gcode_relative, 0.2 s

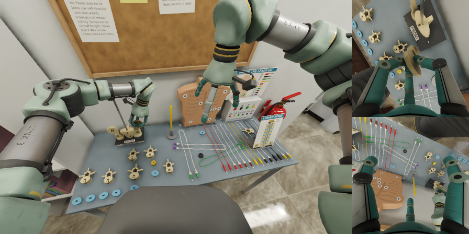R 432 -135 1220, 0 0 -100, 0 100 0, 142, tips 0 -82 147, 71 41 147, -71 41 147. L 562 209 984, -7 37 -93, 98 19 0, 6, tips 0 15 146, 5 -7 142, -6 -7 142. Base. Camera 110 -3 1470, 72 -1 -69, -2 -100 0

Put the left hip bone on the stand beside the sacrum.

T2 G91 G1 X32.4 Y3.2 Z-16.7 A0.1 B0.0 C-0.1 S2.9
T2 M100 (thumb) 0.0 1.0 1.0
T2 M100 (index) 1.0 -1.0 1.0
T2 M100 (middle) -1.0 -1.0 1.0
